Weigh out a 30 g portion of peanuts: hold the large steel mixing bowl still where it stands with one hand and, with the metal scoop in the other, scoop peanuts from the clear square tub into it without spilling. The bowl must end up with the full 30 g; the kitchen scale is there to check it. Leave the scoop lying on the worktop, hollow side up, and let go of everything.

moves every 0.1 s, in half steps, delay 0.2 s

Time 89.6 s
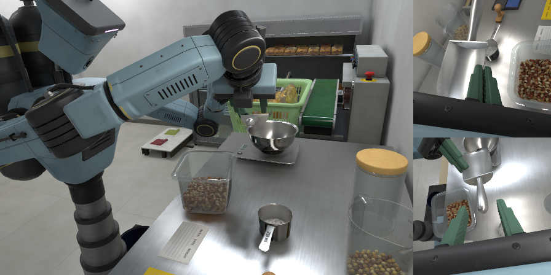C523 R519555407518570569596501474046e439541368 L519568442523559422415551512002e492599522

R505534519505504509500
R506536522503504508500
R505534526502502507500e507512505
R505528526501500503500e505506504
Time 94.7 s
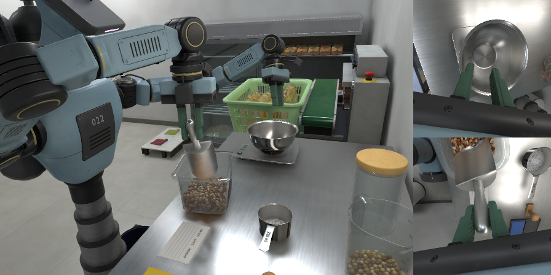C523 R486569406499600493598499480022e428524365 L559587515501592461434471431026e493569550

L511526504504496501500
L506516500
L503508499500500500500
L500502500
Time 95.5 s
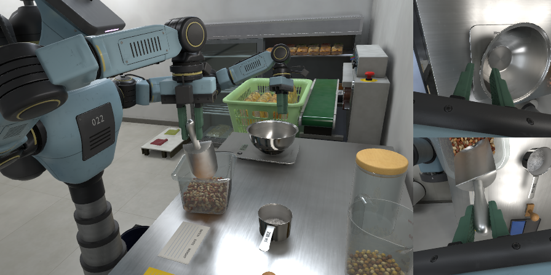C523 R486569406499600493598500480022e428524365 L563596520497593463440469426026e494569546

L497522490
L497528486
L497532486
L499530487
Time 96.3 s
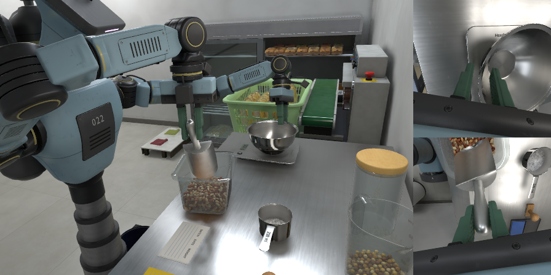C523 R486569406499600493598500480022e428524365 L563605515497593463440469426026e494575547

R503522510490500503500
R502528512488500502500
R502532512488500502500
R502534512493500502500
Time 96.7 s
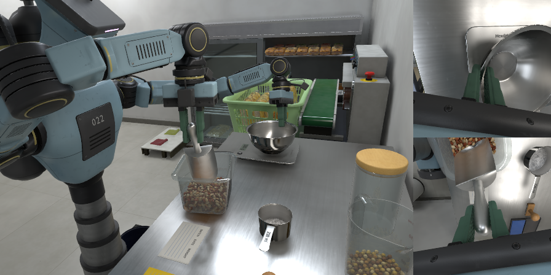C523 R486572408498599488598500480022e430524367 L563607515498593463440470426008e493577548

R501532509
R502530505
R502528505
R501526509503500499500
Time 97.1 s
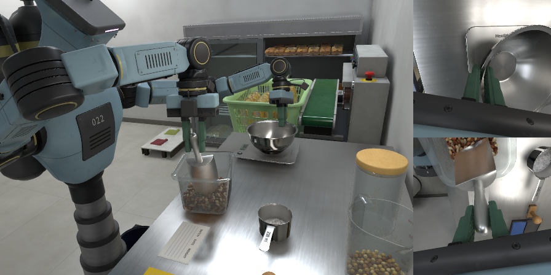C523 R487579410497599483598500480022e433526370 L563607515498593463440469426008e493576548

R500524511504500500500
R502522512506498500500
R504520517507498498500
R505516521507500498500
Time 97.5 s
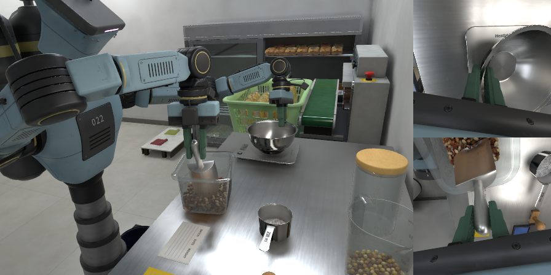C523 R487584412497599485598500480022e434528369 L563607515498593463440469426008e493576548

R504512523509500499500
R506512524512500498500
R503512519516500498500
R502510512519500497500
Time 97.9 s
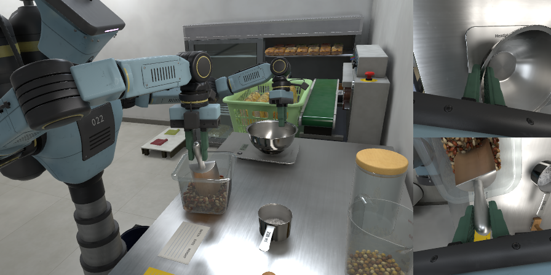C523 R488586416499600491598499480022e435530369 L563607515498593463440469426008e493576548

R501510503521498495500
R498510495523498496500
R495506490525500497500
R496504488525500497500
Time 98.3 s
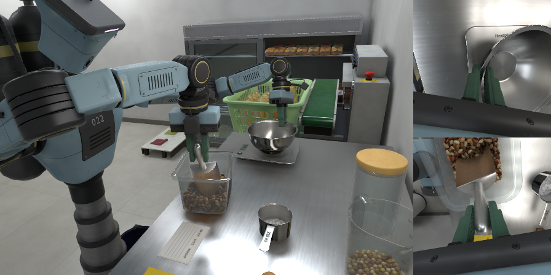C523 R488588417501600503598499480022e434533365 L563607515498593463440469426008e493576548

R498500484523500496500
R496498483523500496500
R496498483524498494500
R497500481526500495500e470522462
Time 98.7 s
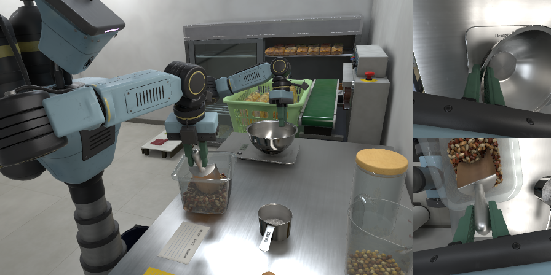C523 R487589413504598519598500480022e429538356 L563607515498593463440469426008e493576548

R498500482526500495500
R498500484526500495500
R497500486523500496500
R497500486520500497500
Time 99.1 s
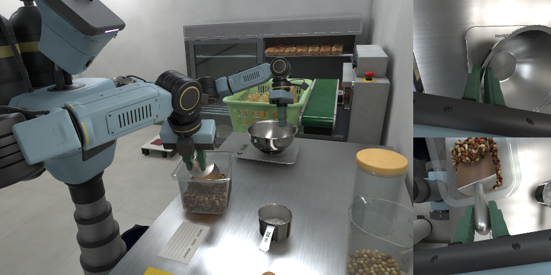C523 R487589410508592537598499480022e422544347 L563607515498593463440469426008e493577548

R497500490514500497500
R498500495510500497500
R499500497
hold
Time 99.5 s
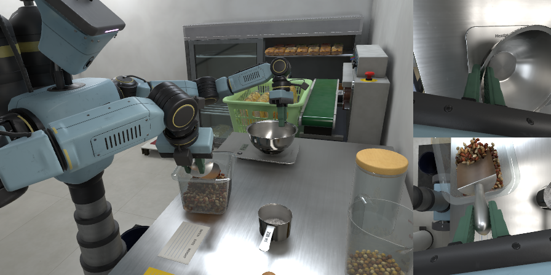C523 R486589407510586549598500480022e418550342 L563607515498593463440469426008e493577548

hold
hold
hold
hold
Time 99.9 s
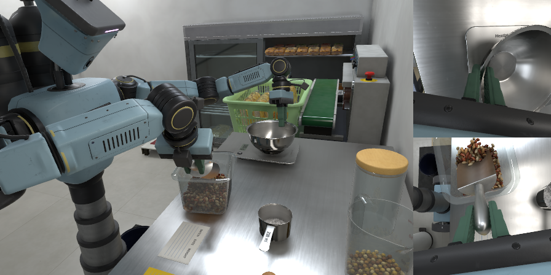C523 R486589407511586550598499480022e417550341 L563607515498593463440469426008e493577548

hold
hold
hold
R502500501503500499500
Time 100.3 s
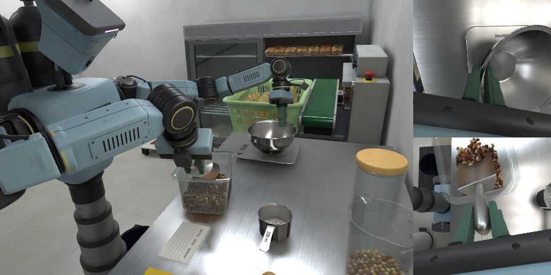C523 R486589407511586550598500480022e417550341 L563607515498593463440469426008e493577548

R501500503505500498500
R500500504510500497500
R500500504514500497500
R500502504517500496500
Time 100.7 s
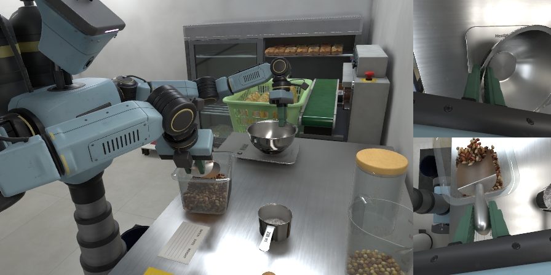C523 R486590407511585552598499480022e417551341 L563607515498593463440469426008e493577548

R501506503519500497500
R500510500519500495500
R500512496520500497500
R500510496519500497500
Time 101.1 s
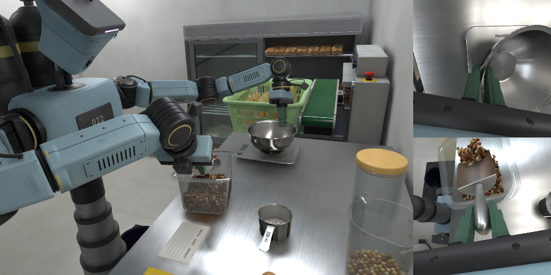C523 R486591408514577562598499480022e415556339 L563607515498593463440469426008e493577548

R500510496514500497500
R499506497512500498500
R500504500509500499500
hold
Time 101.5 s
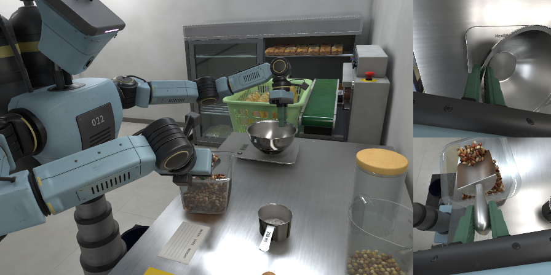C523 R486593407515569571598499480022e411562336 L563607515498593463440469426008e493577548

hold
hold
hold
hold
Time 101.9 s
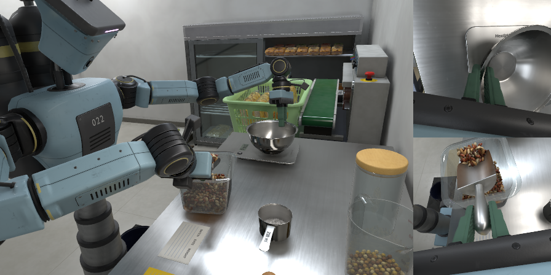C523 R486594407515567572598499480022e411563336 L563607515498593463440469426008e493577548

hold
R499496497505500498500
R498494495508502497500
R497492490513502494500
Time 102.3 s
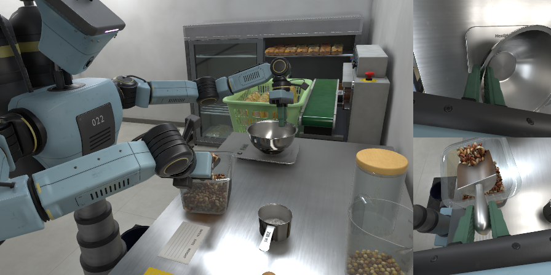C523 R486594407515567573598499480022e411563336 L563607515498593463440469426008e493577548

R496490488519500495500
R497490486524500494500
R497492486526502495500
R497494486526502495500
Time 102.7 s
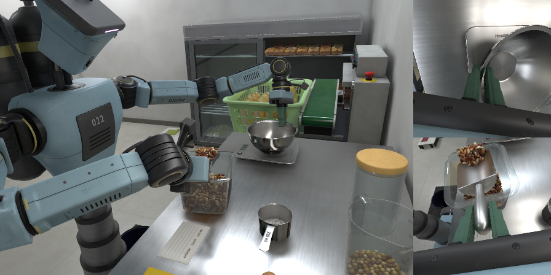C523 R486592405518558580598498479022e407567334 L563607515498593463440469426008e493577548

R497498490526500495500
R498504495527500496500
R500508496528500494500
R500508496528500494500e493530502
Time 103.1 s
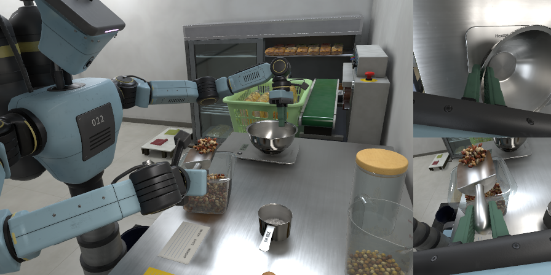C523 R485591402521541589597498478022e403574333 L563607515498593463440469426008e493577548

R501508498526500495500e492532503
R501508498524500494500e491536505
R498506499523500496500
R498504499516500498500
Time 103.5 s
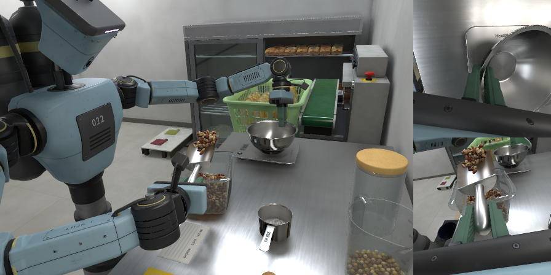C523 R485593402523522595597499477022e400581333 L563607515498593463440469426008e493577548

R500502500510500497500
hold
R500500500
R500500500502500501500
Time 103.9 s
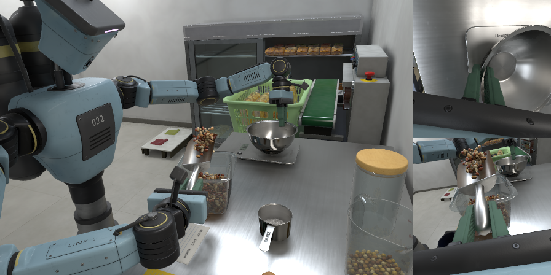C523 R485594401523511597597499477022e399586334 L563607515498593463440469426008e493577548

hold
hold
hold
hold
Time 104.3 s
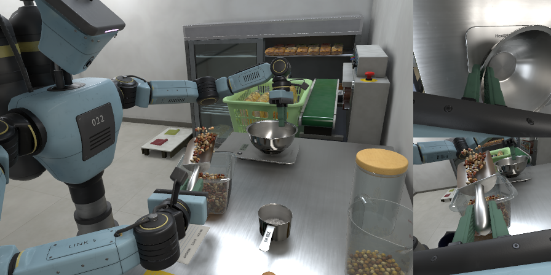C523 R485594401523511597597499477022e399587334 L563607515498593463440469426008e493577548

hold
hold
hold
hold
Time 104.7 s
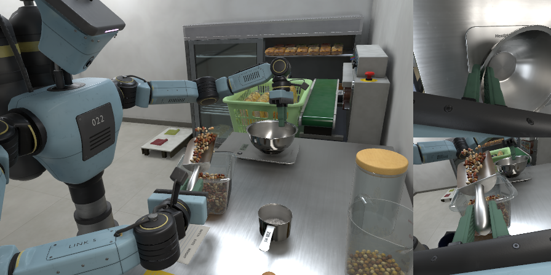C523 R485594401523511597597499477022e399587334 L563607515498593463440469426008e493577548

R500498500498500499500
R499496502493498502500
R499492502484498502500
R499492502479500505500
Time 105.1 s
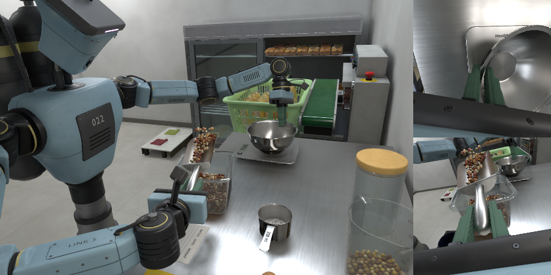C523 R485594401523513597597499477022e399587334 L563607515498593463440469426008e493577548

R499490502474500505500
R501490503472500506500
R500490504474500507500
R500490504474500505500
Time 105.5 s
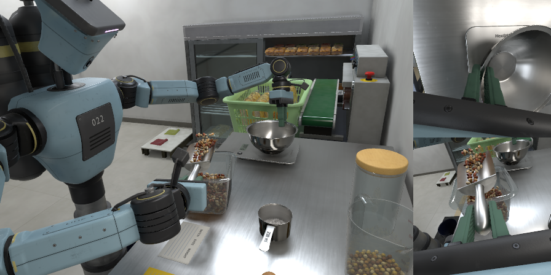C523 R485592402521530593598499478022e401580333 L563607515498593463440469426008e493577548

R500494506474500505500
R501496509474500505500
R502500512477500504500
R503502514479500505500
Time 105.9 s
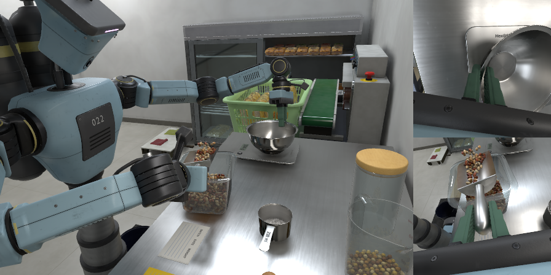C523 R485591403520548586598499478022e404571333 L563607515498593463440469426008e493577548

R503508514481500503500
R503512514484498502500
R502514516488498502500
R502512516495500502500e512486507
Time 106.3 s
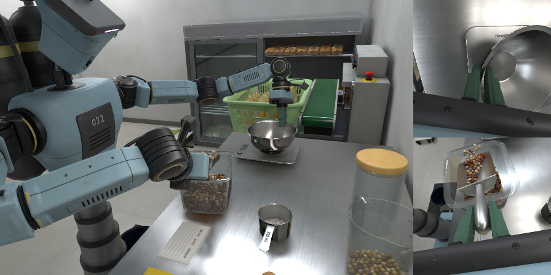C523 R486593406518564575598498479022e408565335 L563607515498593463440469426008e493577548

R502508516e510488506
R502504516e506498507 Le501494503
R503504514e506506502
R503500514501500498500e507504505
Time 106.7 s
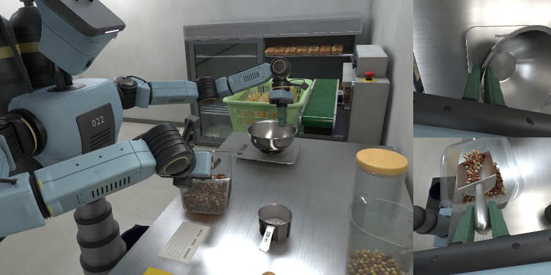C523 R486595409516568572598499479022e411562336 L563607515498593463440469426008e493577548

R501502513
R501502509
hold
hold
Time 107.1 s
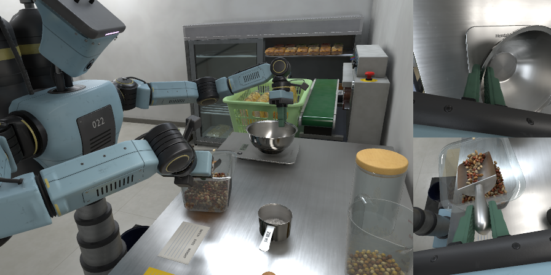C523 R487596412516568572598498479022e412563337 L563607515498593463440469426008e493577548

R500498500
R500498496
R498496488
R497494481500500500500
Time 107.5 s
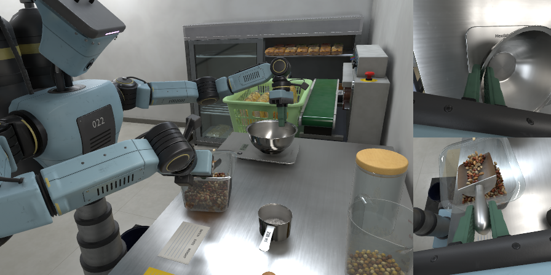C523 R487595412517568572598498479022e412563337 L563607515498593463440469426008e493577548

R495490479502500501500
R495486479504500500500
R497486481510500497500
R497484481516500498500
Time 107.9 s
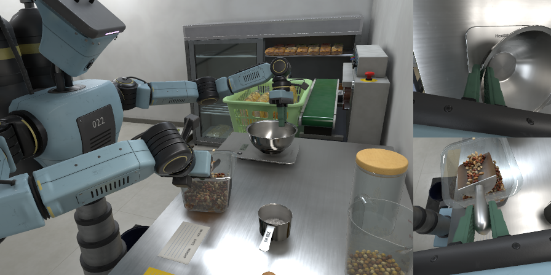C523 R486594408516567572598499479022e411563336 L563607515498593463440469426008e493577548

R497486481521500495500
R498490484524500494500
R498492488526500495500
R498494488526500495500
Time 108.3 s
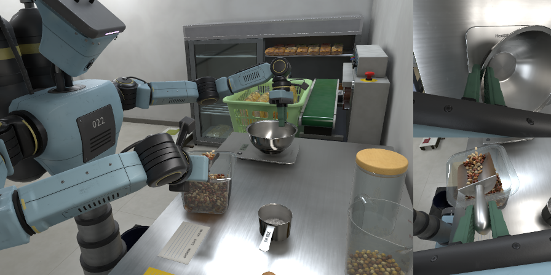C523 R485591404518557580598498479022e407566334 L563607515498593463440469426008e493577548

R497496490526500495500
R498496493523500496500
R500496496517500496500
R499496497512500498500
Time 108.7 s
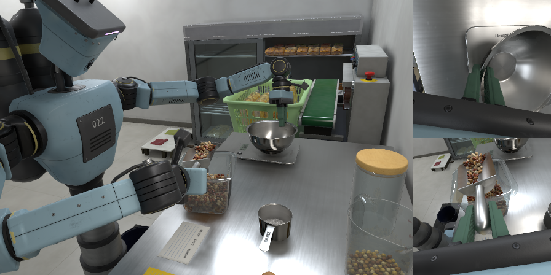C523 R485590402520540589598499479022e403573333 L563607515498593463440469426008e493577548

hold
R500500500
hold
hold
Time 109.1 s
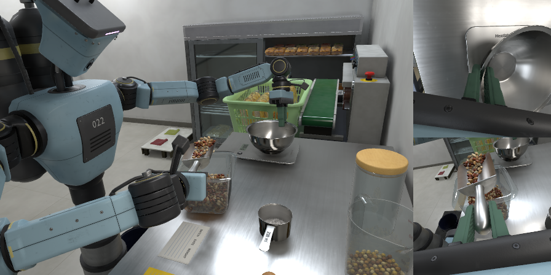C523 R485589401520534592598499478022e402576332 L563607515498593463440469426008e493577548

hold
hold
Re503518503
Re504532506
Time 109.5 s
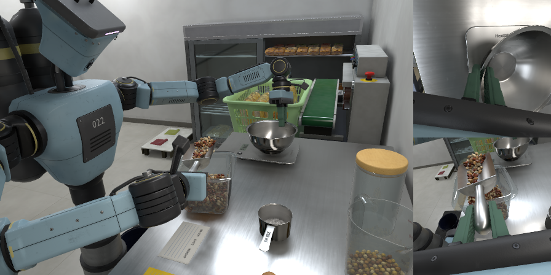C523 R485589401520534592598499479022e402576332 L563607515498593463440469426008e493577548

R500500500503500499500e502536507
Re503532508
R502498505e505528509
R507498516500502500500e508518507
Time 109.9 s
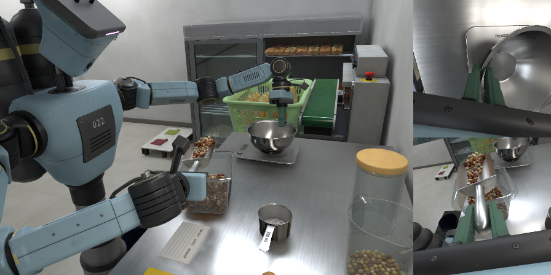C523 R485589401521534592598499479022e402581333 L563607515498593463440469426008e493577548

R515498527500506500500e512512509
R521496539500510500500e518504509
R529496552500512500500
R535496563500514500500
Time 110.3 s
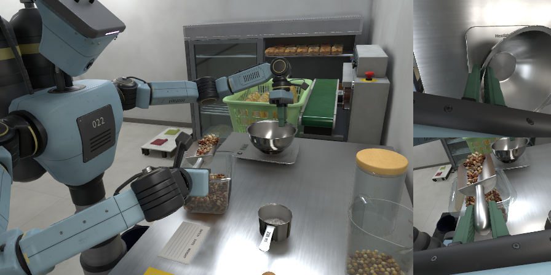C523 R487589406523535591597499475022e404586335 L563607515498593463440469426008e493577548

R539494571500514500500
R539494571500514500500
R539494571500516500500
R541494572500516500500
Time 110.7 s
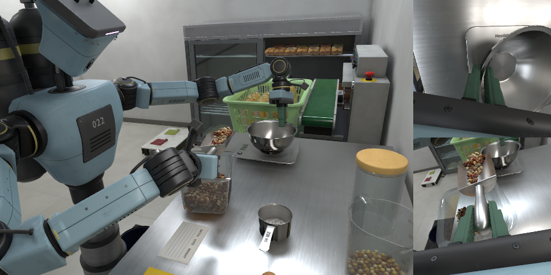C523 R495588420533536588594499465022e411585338 L563607515498593463440469426008e493577548

R541494572500516500500
R541494570500516500500
R539494569500516500500
R541494572498516499500e551446539
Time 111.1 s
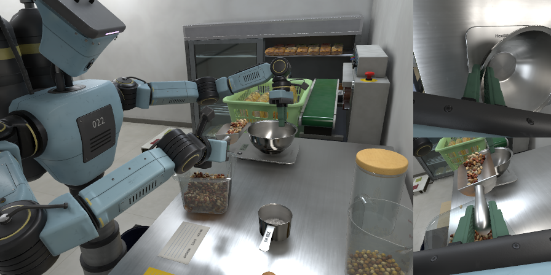C523 R504587435543537583589499454022e421580344 L563607515498593463440469426008e493577548

R539494569498516499500e551444546
R538494567497514501500
R535492559495512502500
R531490551490510505500
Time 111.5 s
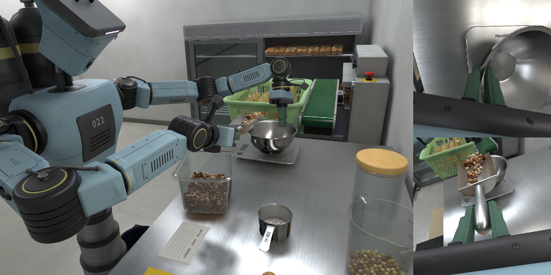C523 R513586451552538576583499444022e433570353 L563607515498593463440469426008e493576548

R527486541482508508500
R524484533477504510500
R520480525474502511500
R516480519474500511500
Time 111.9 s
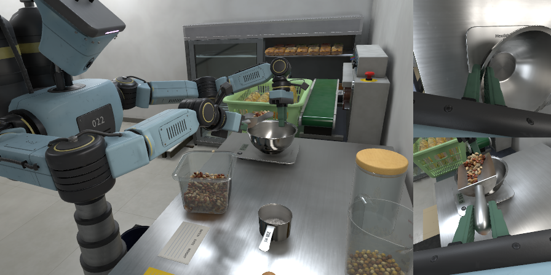C523 R519585461555547570579497439022e441561365 L563607515498593463440469426008e493576548

R515480517474498511500
R517482517472498511500
R516482519471496508500
R516484519472494506500
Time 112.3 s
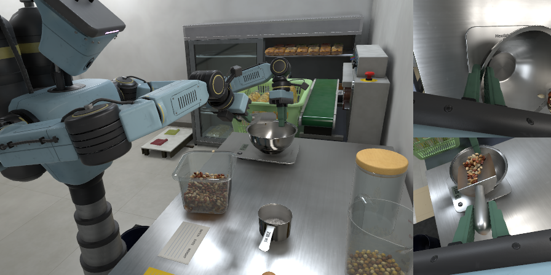C523 R523580466548567557580492441022e447551378 L563607515498593463440469426008e493576548

R517486517472494506500
R517486517471494504500
R515486517473494502500
R513490511478494502500
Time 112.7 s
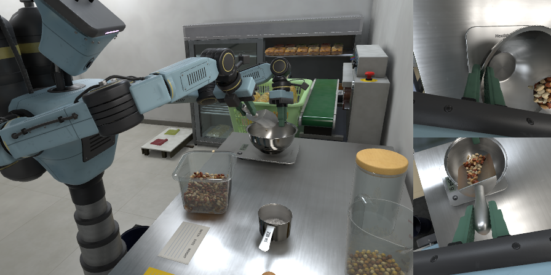C523 R527577470541581542584484448022e450544395 L563607515498593463440469426008e493576548

R510492508485496500500
R507494505491498501500
R504496501496498500500
hold
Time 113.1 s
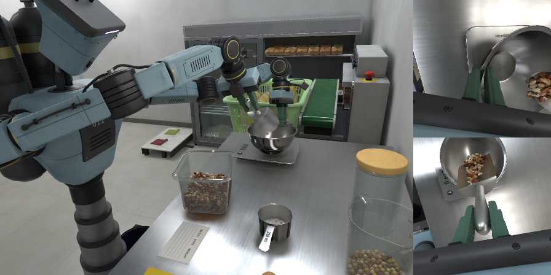C523 R529575473538588530586479454022e449541412 L563607515498593463440469426008e493576548

R500500500501500498500
hold
hold
hold
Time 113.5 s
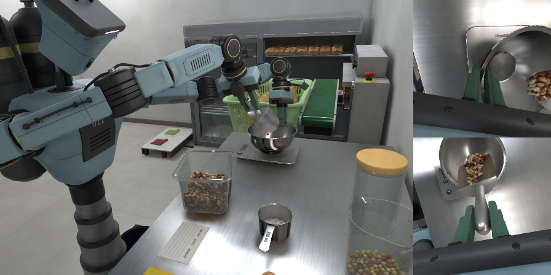C523 R530575473538588529587478455022e449541414 L563607515498593463440469426008e493576548

hold
hold
hold
hold
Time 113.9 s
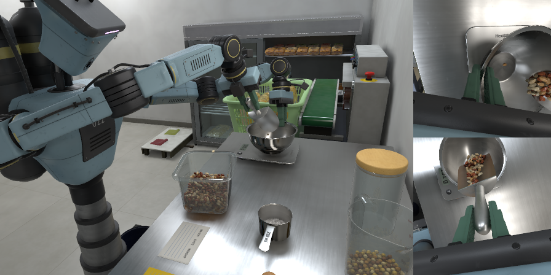C523 R530575473538588529586478455022e449541414 L563607515498593463440469426008e493576548

hold
R502500501497498497500
R504502500496494494500
R508506501493490491500
